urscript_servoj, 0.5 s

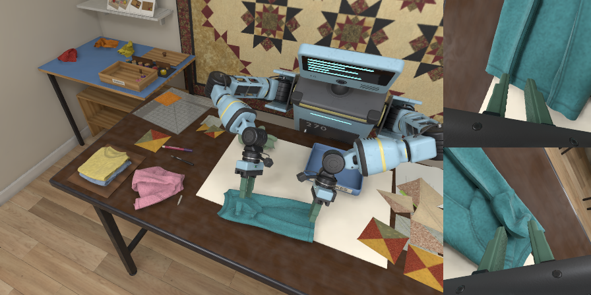R joints 146 42 -112 106 -107 55 -3, 632 -176 75, 62 15 -77, 77 -30 56, 30. L joints 149 18 -118 100 -97 61 8, 593 59 44, 50 -2 -86, -84 -24 -48, 22. Torso joints 349. Base. Camera 1242 58 900, -65 -35 -68, -46 89 -1
servoj([2.5404, 0.7280, -1.9619, 1.8429, -1.8739, 0.9598, -0.0540]) # right
rq_move(186) # right
servoj([2.6049, 0.3167, -2.0540, 1.7476, -1.7011, 1.0680, 0.1373]) # left
rq_move(204) # left
set_torso([0.349])
set_base([0.000, 0.000, 0.0000])

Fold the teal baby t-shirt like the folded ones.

servoj([2.5967, 0.6678, -1.9485, 1.7214, -1.5943, 1.0808, -0.2370]) # right
servoj([2.6019, 0.2512, -1.9543, 1.5692, -1.3953, 1.2330, -0.0878]) # left
rq_move(195) # left
